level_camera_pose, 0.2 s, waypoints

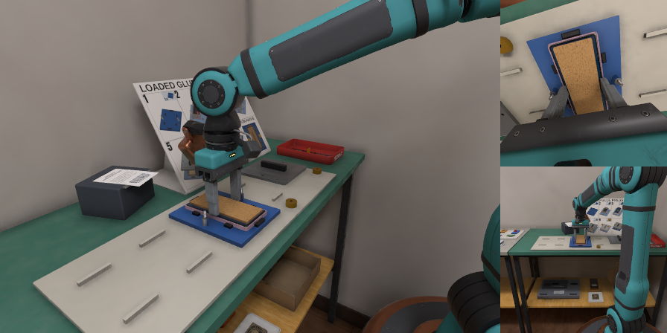R -55 279 523, 0 100 0, -56 0 -83, 61. Camera 321, 0 36 93, 100 1 0
R486570381500600500444500417061

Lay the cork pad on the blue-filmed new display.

R486570381500600500444500417068
